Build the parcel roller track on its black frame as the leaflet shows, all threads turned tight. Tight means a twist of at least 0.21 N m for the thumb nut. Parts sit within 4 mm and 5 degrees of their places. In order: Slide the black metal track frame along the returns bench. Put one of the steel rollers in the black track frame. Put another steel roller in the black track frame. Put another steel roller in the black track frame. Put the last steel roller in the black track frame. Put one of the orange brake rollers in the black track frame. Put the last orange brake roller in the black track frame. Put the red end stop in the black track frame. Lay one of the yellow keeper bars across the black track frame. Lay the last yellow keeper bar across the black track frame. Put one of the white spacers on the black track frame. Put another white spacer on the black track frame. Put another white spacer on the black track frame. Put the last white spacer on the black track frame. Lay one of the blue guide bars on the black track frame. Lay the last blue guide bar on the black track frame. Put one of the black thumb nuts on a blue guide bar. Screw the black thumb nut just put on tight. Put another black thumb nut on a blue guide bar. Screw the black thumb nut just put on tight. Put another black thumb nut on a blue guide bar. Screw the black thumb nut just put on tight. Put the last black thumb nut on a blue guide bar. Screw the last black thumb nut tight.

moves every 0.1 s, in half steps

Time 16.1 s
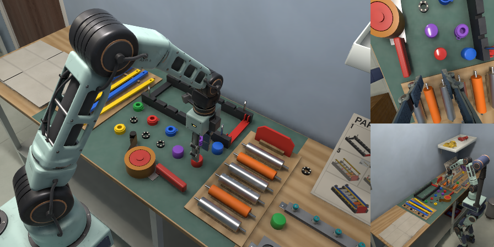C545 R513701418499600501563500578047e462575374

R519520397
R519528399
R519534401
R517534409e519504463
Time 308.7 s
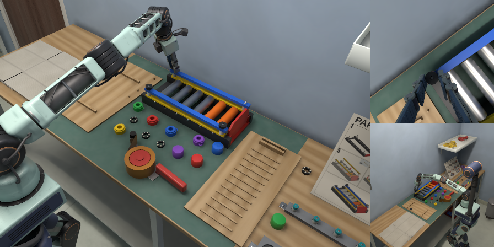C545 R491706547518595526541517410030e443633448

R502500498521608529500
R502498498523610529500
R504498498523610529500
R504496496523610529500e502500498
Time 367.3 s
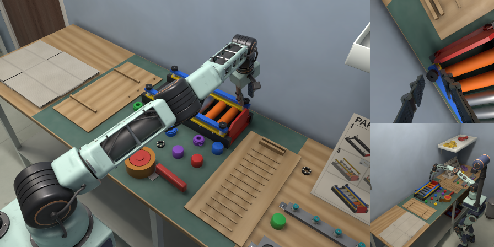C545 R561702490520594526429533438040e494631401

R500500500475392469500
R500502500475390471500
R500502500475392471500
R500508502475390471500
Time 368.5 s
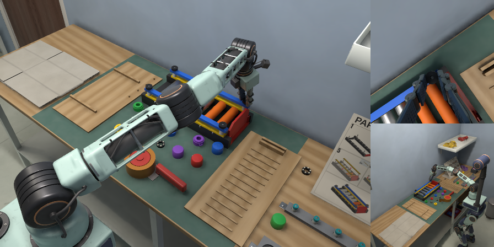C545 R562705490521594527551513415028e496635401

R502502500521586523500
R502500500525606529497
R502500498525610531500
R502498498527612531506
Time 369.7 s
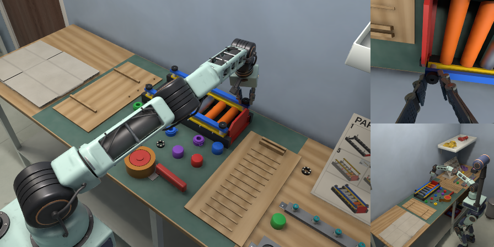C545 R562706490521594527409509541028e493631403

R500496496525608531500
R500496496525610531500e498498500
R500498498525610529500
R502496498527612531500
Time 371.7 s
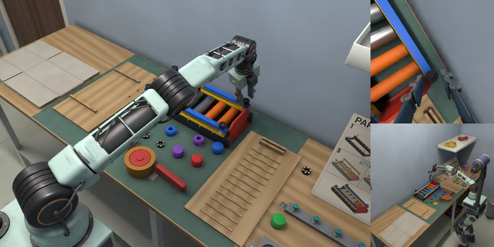C545 R561703490521594526571467562040e490627404

R498490498475390471500
R498498500475392471500
R500502500473390469500
R502500500475392469500
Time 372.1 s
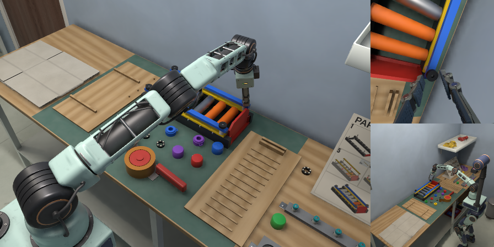C545 R561702490521594526495474596040e491627403

R500500500475392471500
R500500500473392471500e508514494
R500502500473392469500
R502502500475392469500
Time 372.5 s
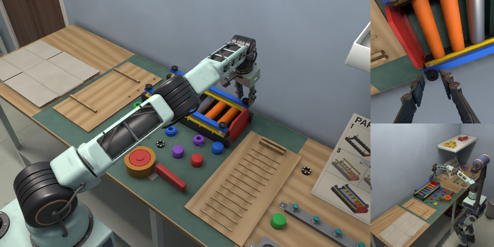C545 R561703489521594526423500563040e493628402

R500500500475392471500
R500500500473392471500
R500500500473392471500
R500500500475392471500
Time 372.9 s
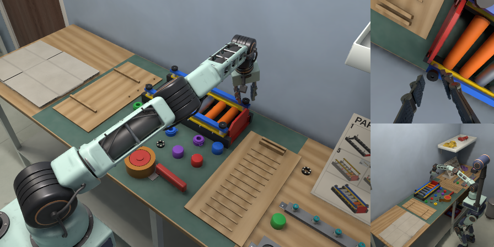C545 R561702490521594526405525484040e494630401

R500500500475392469500
R500500500475392469500
R500500502473392469500e506512496
R500500500473392471500
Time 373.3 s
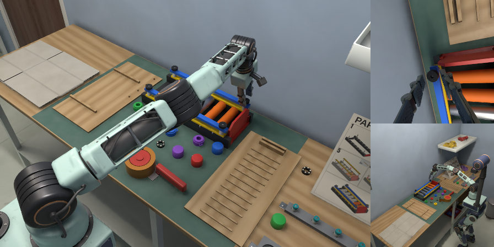C545 R561702490521594526454533418040e495631400

R500502500475392471500
R500502500475390469500
R502508502475392469500
R502514504475400473496
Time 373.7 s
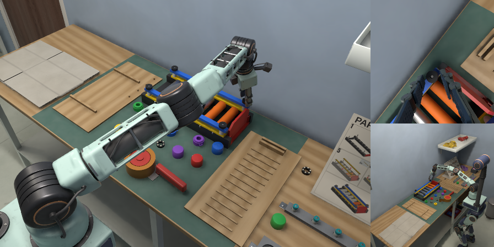C545 R561704490521594527536518408040e496632399

R502516502483436482500
R500514502496478494487
hold
hold
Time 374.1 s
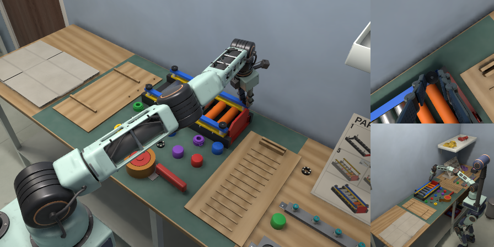C545 R561706490521594527554512416030e496634400

hold
R502502500502508502495
R502502500510546514500
R502502500521586525500
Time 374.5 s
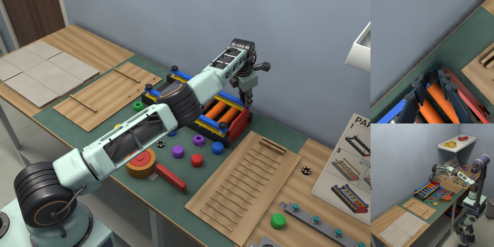C545 R561706490521594526532519407030e495634401

R502500500525604529500
R502500498527610529500e502496496
R502498498527610529500
R502498496527610529500
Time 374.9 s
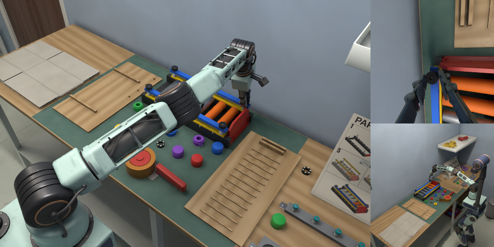C545 R561706491521594526451534420030e495634401

R502498496527610531500
R502498496527610531500
R502498494525610531500
R500498494525608531500
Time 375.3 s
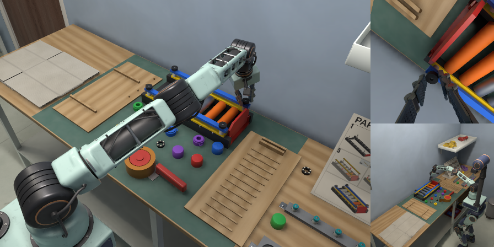C545 R562706491521594527404525489030e494632402

R500498494525610531500
R500498494525610531500e500500504
R500498496525610531500
R500498498525608531500
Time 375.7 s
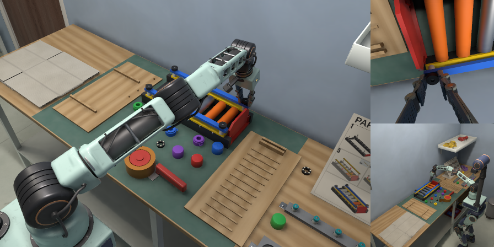C545 R561706490521594527425498566028e494631402

R502498500525608529500
R502498500527610529500
R502498498527608529500
R502498498527608529500
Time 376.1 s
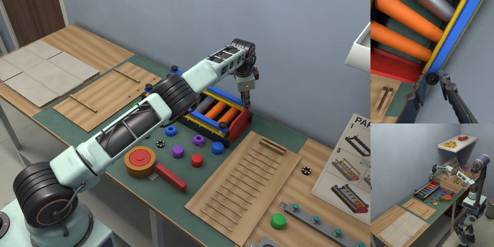C545 R561706490521594526500473596029e492630404

R502498498525608529500
R502498496527608531500
R502498496527610531500e500494496
R502498496525610529500
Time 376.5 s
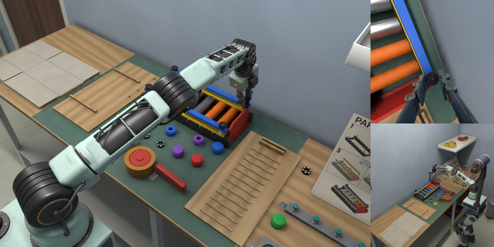C545 R562706491521594527574467558029e491629404

R500498496525608529500
R500498496523600529511
R500500496515562520500
R498500498506524508500
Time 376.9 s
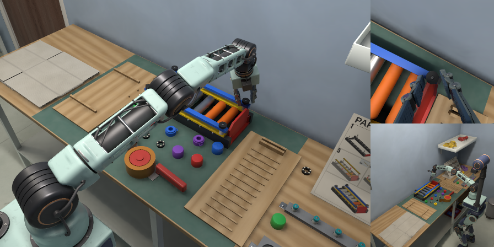C545 R562706490521594527597478502040e490628405

hold
hold
hold
R498494498488454486500
R498488498477410475500
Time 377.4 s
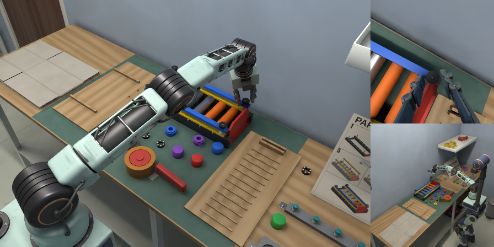C545 R561706490521594527595474515040e490627405

R500484496475394469500
R500486496475392469500
R500490498473390469500e510504490
R498498500473392471500
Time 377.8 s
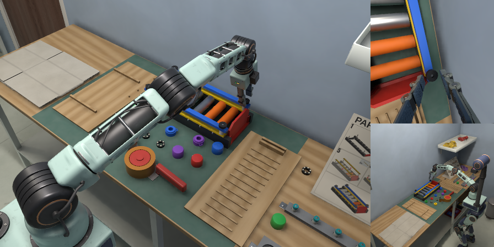C545 R561703489522594527546466582040e491626403

R502502500473392471500
R500500500473390471500
R500500500473390469500
R500502500475392471500
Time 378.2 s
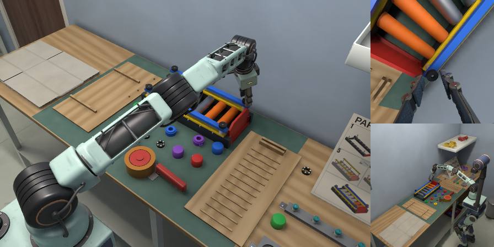C545 R561703489521594526464483592040e492628402

R500500500475392471500
R502500500475394471500
R500500500473392469500
R500500500473392469500e508508494
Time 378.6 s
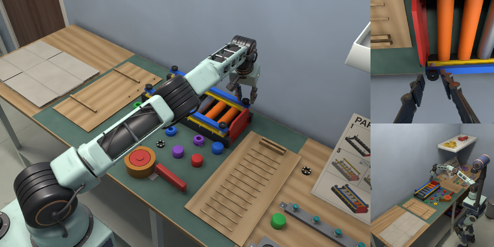C545 R561703489521594526408511537040e493629401

R498500500473392471500
R500500500475392471500
R500500500475390469500
R500500500475390469500
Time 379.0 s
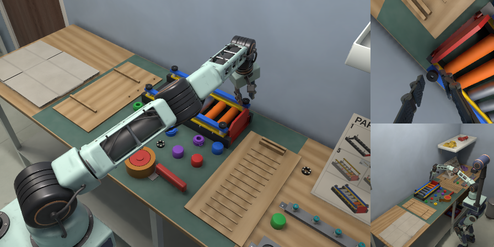C545 R561703489521594527417532455040e495630400

R500500502473394471500
R500502502473392471500
R500502500475392471500
R500502500475394471500e508512494
